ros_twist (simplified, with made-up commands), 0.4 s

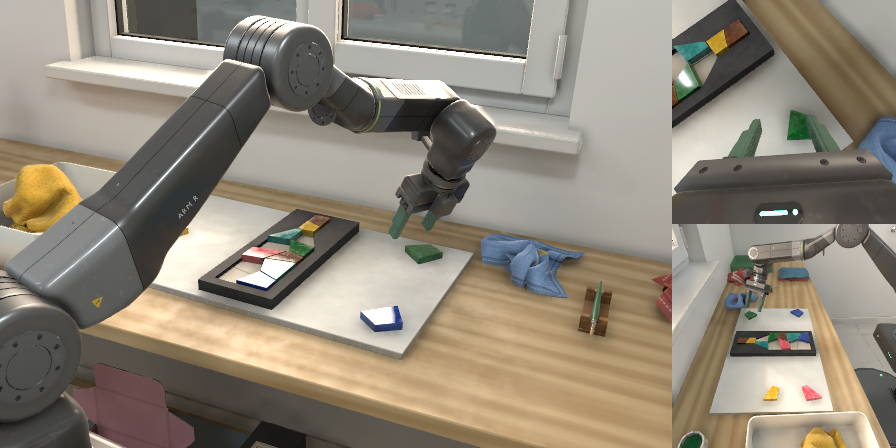R 790 -136 76, 23 42 -88, 88 -48 0, 63. Base. Camera -330 -565 605, 81 42 -41, 47 -88 3

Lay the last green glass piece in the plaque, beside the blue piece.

twist: {linear: {x: 0.057, y: -0.038, z: -0.049}, angular: {x: 0.09, y: -0.07, z: -0.43}}
gripper: {position: 0.063}
cmd_vel: {linear: {x: 0.000, y: 0.000}, angular: {z: 0.000}}
